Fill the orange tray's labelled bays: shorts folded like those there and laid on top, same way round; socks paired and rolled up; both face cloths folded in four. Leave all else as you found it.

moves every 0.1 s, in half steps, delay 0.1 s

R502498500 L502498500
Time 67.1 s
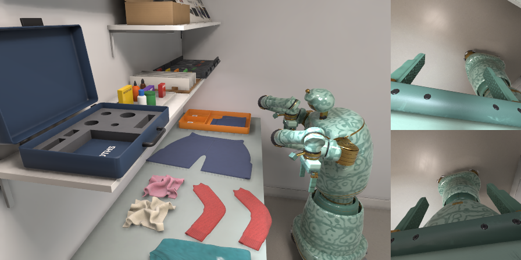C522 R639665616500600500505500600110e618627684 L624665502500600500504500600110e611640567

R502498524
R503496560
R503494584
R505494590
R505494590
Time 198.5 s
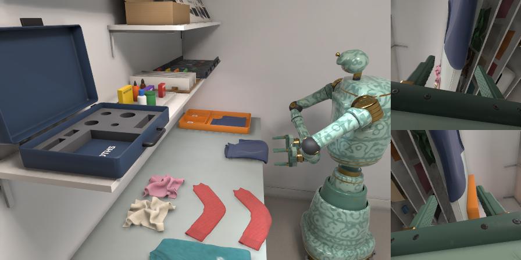C522 R632695665403514522487401503075e682645711 L621695618403514522513599497076e646645555

R473512508 L475508505
R473510506 L475506505
R472506504e498496500 L477504505
R473502506502500498500e498496502 L475502505
R473502508 L475502505e497494503
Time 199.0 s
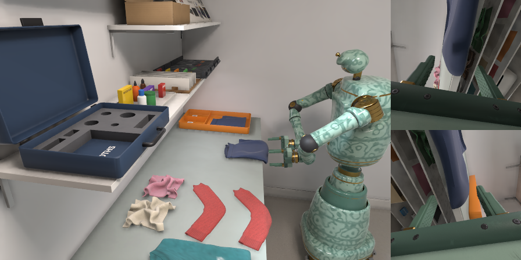C522 R625697666403514522487401503075e680644710 L615696620403514522513599497076e645643557

R473500506500498500500 L475500505e500496498
R472500504e496494499 L474500503e498496498
R475500505e503502503 L476500503e496496501
R484500503e503502503 L486500503e498498500
hold
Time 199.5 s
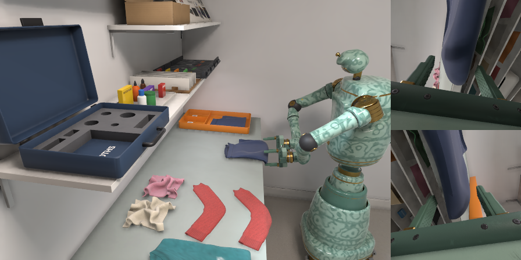C522 R617698668403514522486401503075e679642710 L608697621403514522513599497076e644642558

L500498500
hold
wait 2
L502500500
L504502499
hold
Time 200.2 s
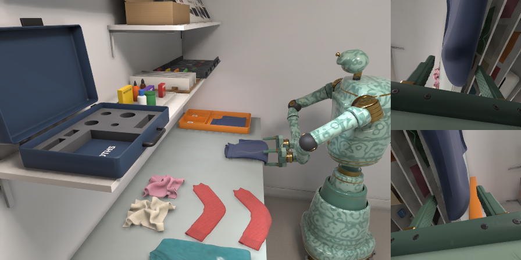C522 R617697668403514522486401503075e679642710 L608697621403514522514599497076e644642558

hold
hold
R500498500500500500489 L500498500500500500487
hold
hold
hold
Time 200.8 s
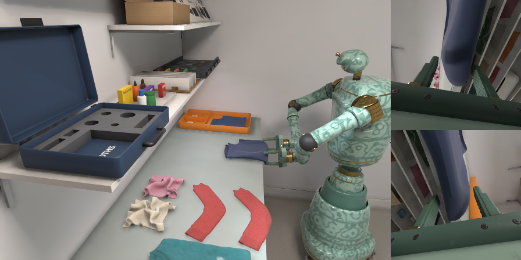C522 R617697668403514522486401503064e679642710 L608697621403514522514599497063e644642558

R500500500500500500487 L502498500500500500488
hold
R502498500
hold
R500498500500500500487 L500498500500500500487
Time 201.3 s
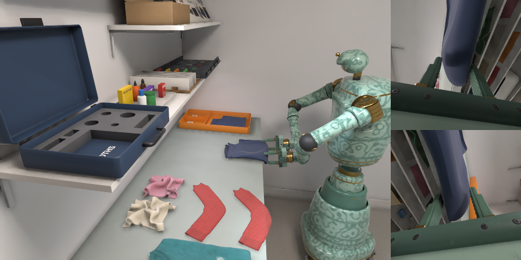C522 R617697668403514522486401503051e679642710 L608697621403514522514599497051e644642557

R500498500
hold
hold
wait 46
R502498500500500500490 L500498500500500500490
R502498500500500500490 L500498500500500500490
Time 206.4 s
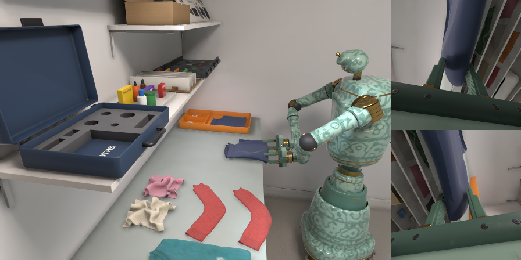C522 R617697668403514521486401503038e679642710 L608697621403514522514599497038e644642557

R500498500500500500490 L502498500500500500490
L502500500500500500497
hold
hold
R502500500500500500490 L500498500500500500490
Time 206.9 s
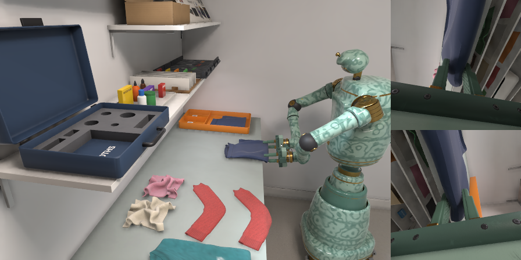C522 R617697668403514521486401503023e679642710 L608697621403514522514599497025e644642557

L500498500500500500490
R500498500500500500497 L500498500500500500496
R500498500
hold
R502500500500500500494 L500498500500500500493
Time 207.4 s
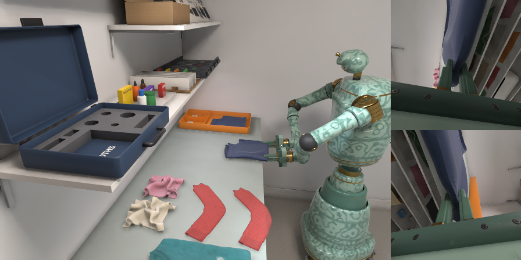C522 R617697668403514521486401503012e679642710 L608697621404514522514599497013e644641557

R502498500500500500494 L500498500500500500493
R500498500500500500495 L502500500500500500495
R500498500500500500495 L502500500500500500495
hold
hold
hold
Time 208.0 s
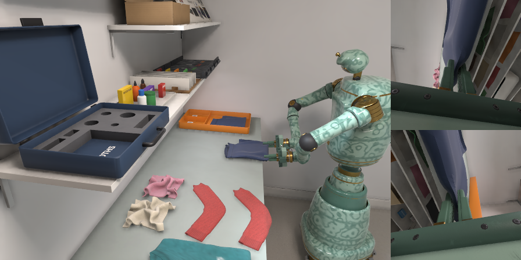C522 R617697668403515521486401503008e679641710 L608696622403514522514599497009e644641557

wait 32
R502478500 L500478500
R500458502 L500458500
R498448502 L500448500
R498450502500500500500e494472518 L498450502e487474488
R493452506500498498500e490462519 L495452505500498498500e487472495
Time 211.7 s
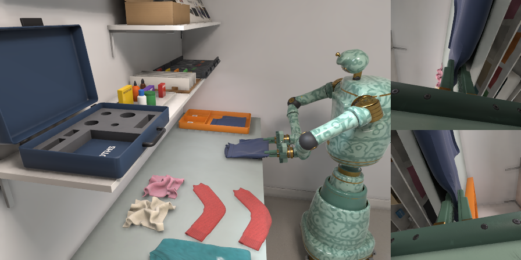C522 R617687668403515521485401503008e678636715 L608687622404515522514599496008e642637554

R488454509499498494500 L491454508499496494500e487470497
R484454510498498492500 L490454508498496492500
R484454510498498492500 L490454510498496492500
R486454509498496492500 L490454510499498494500
R486454511499496494500 L490454510499498494500
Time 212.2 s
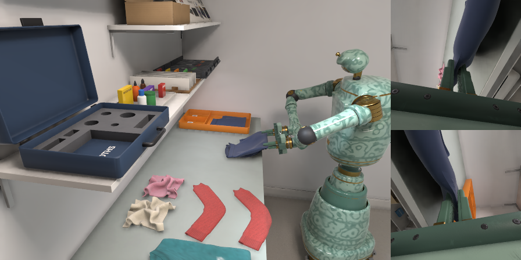C522 R613676670404521519479402504008e676627719 L605676624404521519520598495008e639631553

R484454512499496494500e494448520 L490454508498496492500e488468501
R484454510498498492500e496444517 L490454508498496492500
R486454509498498492500e499446516 L490454510499496494500
R486454511498498492500 L490454510499496494500
R486456513498496492500 L490454512499498494500
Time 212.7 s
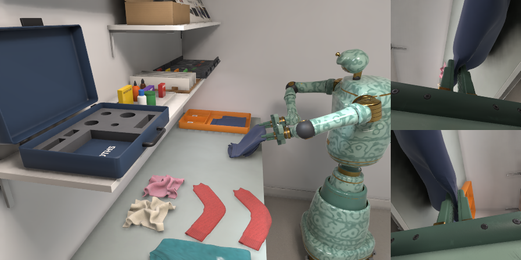C522 R608663674406529516471404505008e676610726 L602663627405528515528596494008e636621553

R484456514499496494500 L490454512499498494500
R485456517499496496500 L491456516501496496500
R488456519500496498500e515454521 L494456520501496496500
R488456521502496498500e517454521 L494456522500496498500
R486456521502496498500e518456519 L494456520500496498500
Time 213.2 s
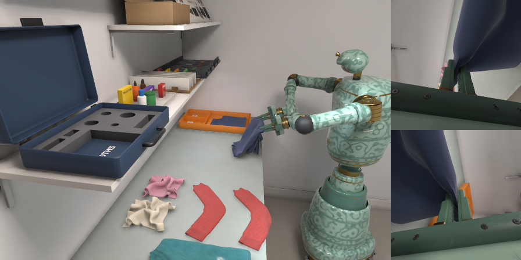C522 R605652679406533512467406504008e680598731 L600651631406533512532594495008e634616556

R486456521500496498500e520456518 L492456520502496498500
R488456521500496498500 L494456522502496498500
R488456521501496496500 L494458522502496498500e495478524
R488456521501496496500 L494456522500496498500
R488456519502496498500 L494454520500496498500
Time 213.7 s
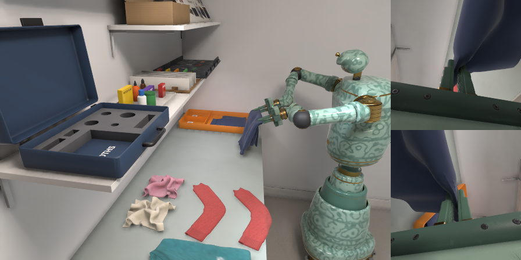C522 R601641685407536508464407503008e686588735 L598640637407535509535594497008e633611562

R486456521500496498500 L494456520502496498500
R486454521500496498500 L494456520502496498500
R486456521502496498500 L492456522502496498500
R488456521502496498500 L492456522502496498500
R488456521499496496500 L494456520500496498500
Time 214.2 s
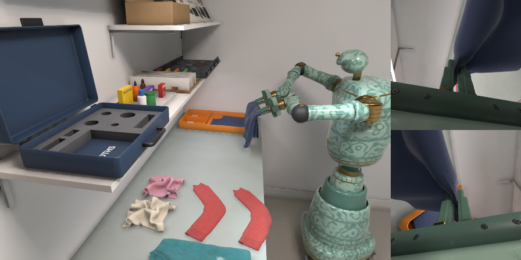C522 R597629690408538505462408501008e692580738 L596629643408538505538592499008e633606569

R488456521499496496500e524482507 L494456520500496498500e503470526
R488456519502496498500e521484510 L494456522502496498500
R488456521502496498500 L494456522502496498500
R488456519502496498500 L494456522501496496500
R486456519500496498500 L494456520
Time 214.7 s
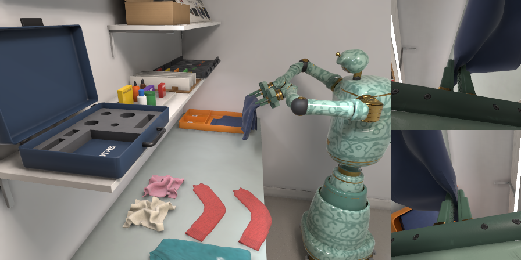C522 R593618696409541502459409499008e697574740 L594617649409541501541591500008e634599576

R488458519499496496500 L496458519500496498500
R494474511e509492502 L499474513
Re503504503
hold
R500496500
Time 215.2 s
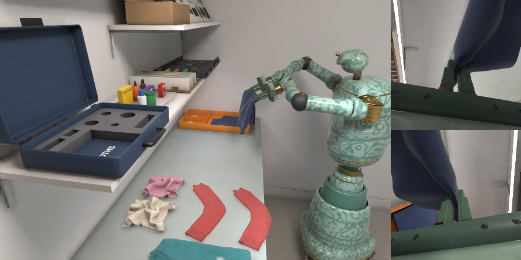C522 R592612699410543500457410499008e699572740 L593612651409542500542591501008e635596580

hold
hold
hold
R502500498
R503500497
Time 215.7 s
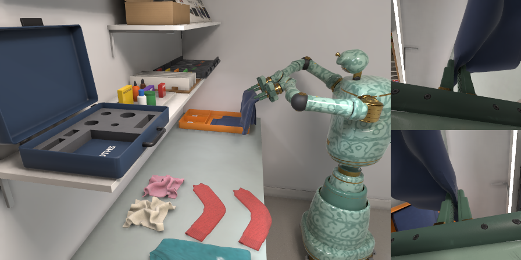C522 R591612699410543500457410499008e699572740 L593612651409542500542591501008e635596580

R504498499
hold
hold
hold
hold
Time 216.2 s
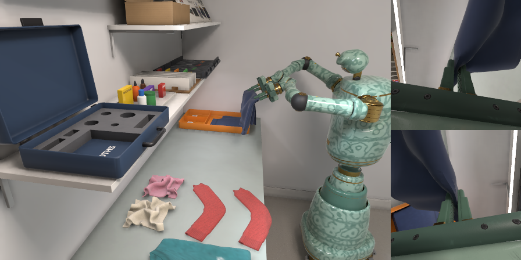C522 R592612699410543500457410499008e699572740 L593612651409542500542591501008e635596580

hold
hold
hold
hold
hold
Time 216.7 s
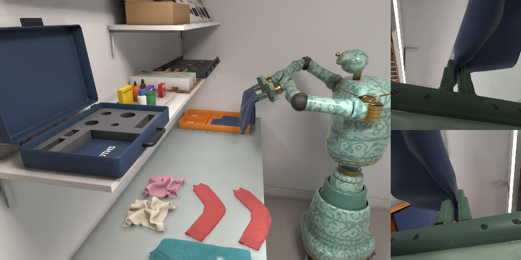C522 R592612699410543500457410499008e699572740 L593612651409542500542591501008e635596580

hold
hold
hold
hold
hold
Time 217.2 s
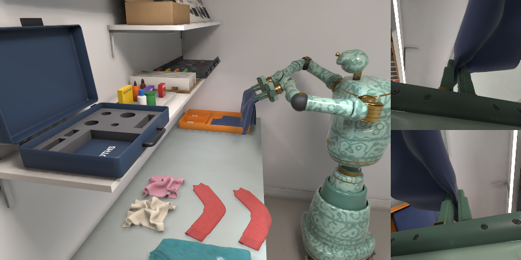C522 R592612699410543500457410499008e699572740 L593612651409542500542591501008e635596580

hold
hold
hold
hold
hold
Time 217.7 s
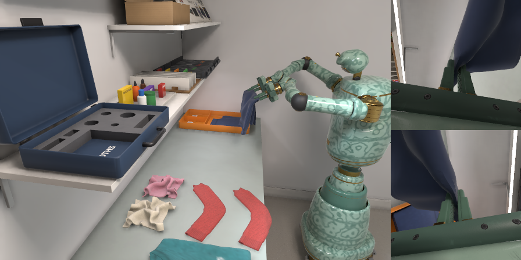C522 R592612699410543500457410499008e699572740 L593612651409542500542591501008e635596580

hold
hold
hold
hold
hold
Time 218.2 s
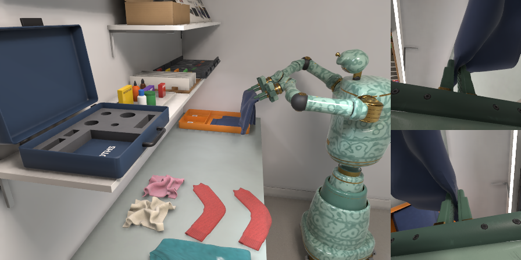C522 R592612699410543500457410499008e699572740 L593612651409542500542591501008e635596580

hold
hold
hold
hold
hold
hold
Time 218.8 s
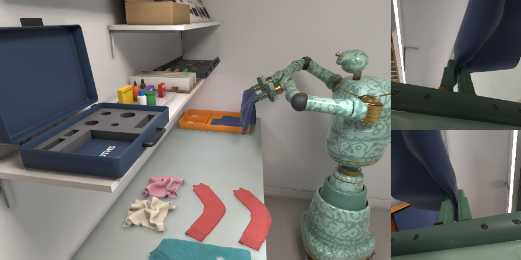C522 R592612699410543500457410499008e699572740 L593612651409542500542591501008e635596580

hold
hold
hold
hold
hold
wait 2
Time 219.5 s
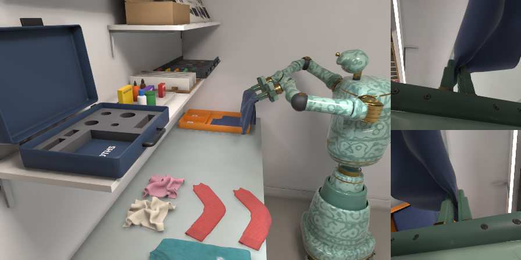C522 R592612699410543500457410499008e699572740 L593612651409542500542591501008e635596580

hold
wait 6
R488498492500494502500 L497498495500494500500
R472498485500486502500 L494496489500486500500
R466498483500482500500 L494498489500484500500
R468498482500484500500 L494498489500484502500
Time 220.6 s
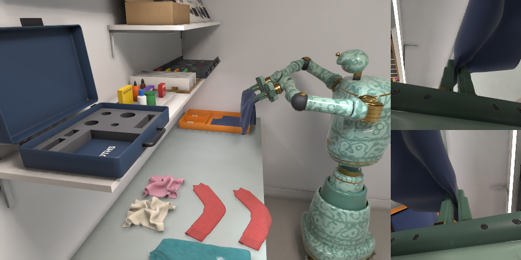C522 R588612697410542494458409496008e696572738 L592612650410542494542591504008e636596582

R470496482500484500500 L493496487500484502500
R468498482500484500500 L493496487500484500500
R468498484500484500500 L494498489500484500500
R468500484500484500500e477494476 L494498489500484500500
R470496484500484500500e476494474 L494496489500482500500
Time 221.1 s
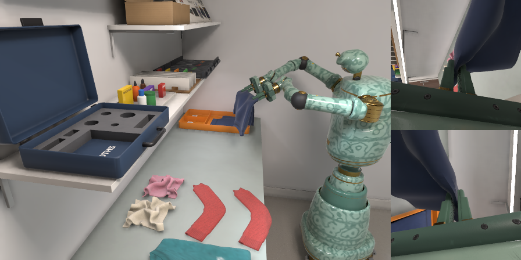C522 R578612693412543481458410490008e690570732 L589612647411542481541591510008e637595586

R472498485500484500500e477486468 L496496489500484502500
R482494492500490502500e484484475 L499498494500490502500
Re496492491
hold
L502498500
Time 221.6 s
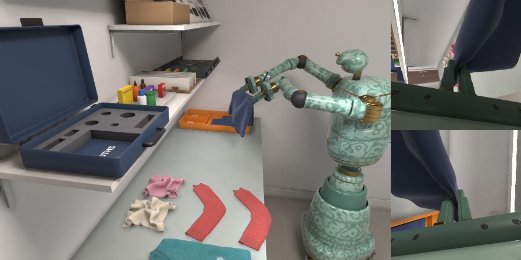C522 R573612690414543473460410486008e687568728 L588612646414542473540591514008e638594588

hold
hold
L502496498
L502496498
hold
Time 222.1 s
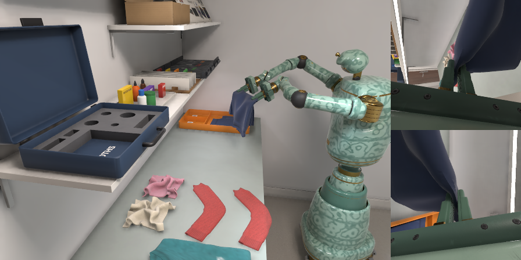C522 R573612690414543473460410486008e687568728 L588612645414542473540591514008e638594588

hold
hold
B500500499
B502501497
B505501494
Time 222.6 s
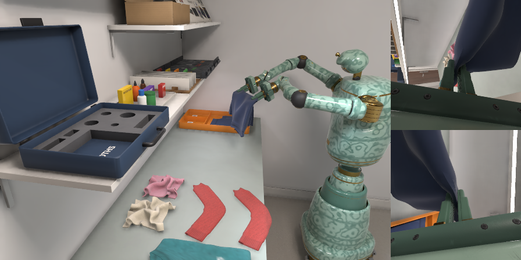C522 R573612691414543473460410486008e687568728 L588611645414542473540591514008e638594588

B507501492
B508502490
B510503487
B512503485
B514503483
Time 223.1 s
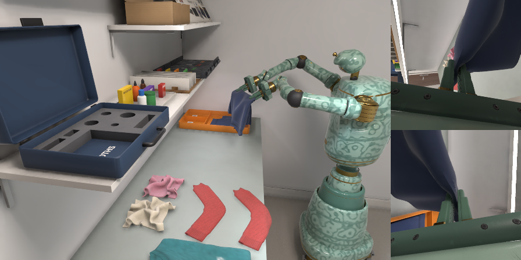C522 R572612696413543476459410487008e687568729 L585611651413542476540591512008e633594591

B516504481
B517504479
B518504477
B519504476
B520505475
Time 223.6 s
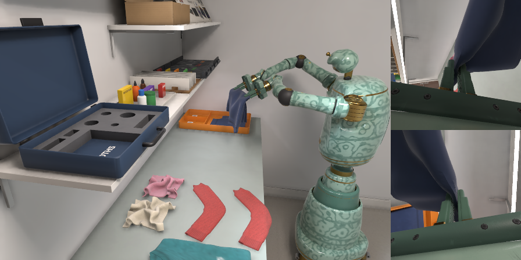C522 R570612709411543482458410490008e686568733 L580611662411542482541591509008e623594600

B522505473
B523505472
B523505471
B523505471
B524506471
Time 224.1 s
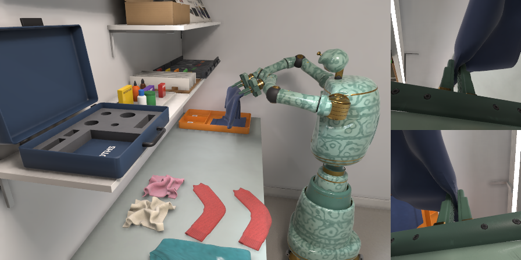C522 R568612728410543492458410495008e687568740 L573612680410542492542591505008e607594615

B525506470
B525505470
B524505470
B524505470
B524505471
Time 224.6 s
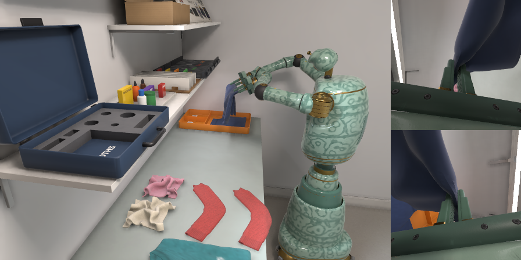C522 R568612747410543502457410500008e688568746 L567612700409542502542591500008e595594631

B523505472
B522505473
B521505474
B520505475
B519505476
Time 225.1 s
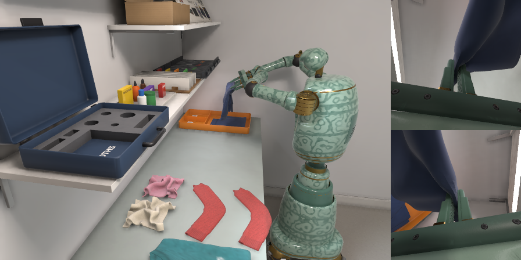C522 R570612763410543511458410504008e689568750 L565611716410542511542591496008e586594643

B518504478
B516504480
B514503482
B513503484
B512503486
